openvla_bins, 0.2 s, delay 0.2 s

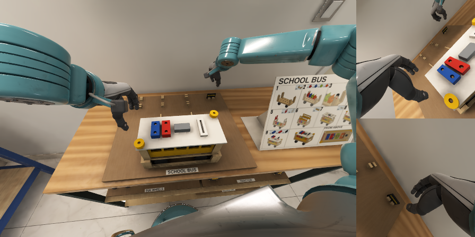R 193 -189 606, 30 52 80, -19 -79 59, 29, tips 15 25 124, 24 68 125, 6 69 125. L -143 -9 350, 1 64 77, -6 77 -63, 63, tips 15 -7 124, 24 -86 125, 7 -86 125. Base. Head -16 50. Camera 485, 0 -64 -77

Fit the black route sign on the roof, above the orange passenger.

127 135 141 128 130 129 78 128 128 128 128 128 128 128 128 128 113 128 132 128 131 132 169 128 128 128 128 128 128 128 128 128 128 128 128 128 128
